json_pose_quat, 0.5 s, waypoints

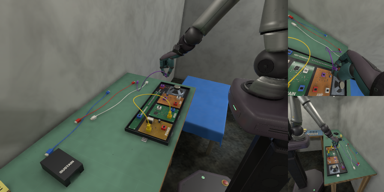R 439 -181 194, -3 -2 -100, 92 -40 -2, 0, tips 15 35 124, 17 57 126, 6 45 63, -10 43 56, -22 42 51. Base. Camera 362 635 557, 19 -82 -53, -97 -25 4
{"arm": {"position": [0.439, -0.181, 0.194], "rotation": [0.000, -0.836, -0.548, 0.020], "gripper": 0.000, "thumb": [0.015, 0.035, 0.124], "index": [0.017, 0.057, 0.126], "middle": [0.006, 0.045, 0.063], "ring": [-0.010, 0.043, 0.056], "little": [-0.022, 0.042, 0.051]}, "base": [0.000, 0.000, 0.000]}

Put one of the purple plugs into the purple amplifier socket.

{"arm": {"position": [0.436, -0.186, 0.166], "rotation": [0.108, -0.807, -0.568, -0.117], "thumb": [0.016, 0.043, 0.122], "index": [0.018, 0.048, 0.123], "middle": [0.006, 0.045, 0.064]}}
